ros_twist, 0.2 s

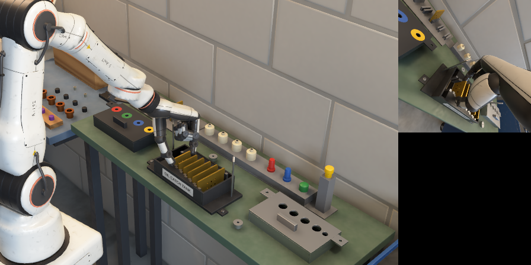R 558 -65 74, -8 -33 -94, 98 -21 -1, 37, tips 21 27 176, 21 106 177, 9 64 89, -15 61 79, -31 60 72. Base. Camera -578 -896 1059, 69 47 -54, 57 -82 2

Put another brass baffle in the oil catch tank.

twist: {linear: {x: -0.001, y: 0.001, z: -0.002}, angular: {x: 0.00, y: 0.00, z: 0.00}}
gripper: {position: 0.038}
thumb: {thumb_x: 0.000, thumb_y: -0.017, thumb_z: 0.003}
index: {index_x: -0.002, index_y: 0.022, index_z: 0.002}
middle: {middle_x: 0.000, middle_y: 0.000, middle_z: 0.000}
ring: {ring_x: 0.000, ring_y: 0.000, ring_z: 0.000}
little: {little_x: 0.000, little_y: 0.000, little_z: 0.000}
cmd_vel: {linear: {x: 0.000, y: 0.000}, angular: {z: 0.00}}
